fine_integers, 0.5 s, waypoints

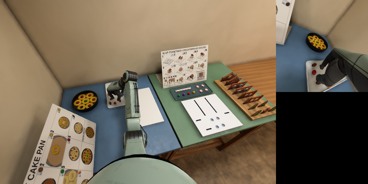R 667 209 65, 0 0 -100, 36 93 0, 11, tips 20 35 149, 21 77 150, 8 52 89, -13 48 80. Base. Camera 109 6 766, 67 5 -74, 7 -100 0
66673,20936,6518,5683,30871,26,1104,1992,3469,14914,2079,7742,15043,835,5226,8926,-1349,4848,7985,0,0,0

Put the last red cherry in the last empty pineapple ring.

65858,21800,4370,5695,30878,-2,1503,1892,3169,14914,1979,8042,15043,829,5240,8900,-1351,4848,7995,5,0,3
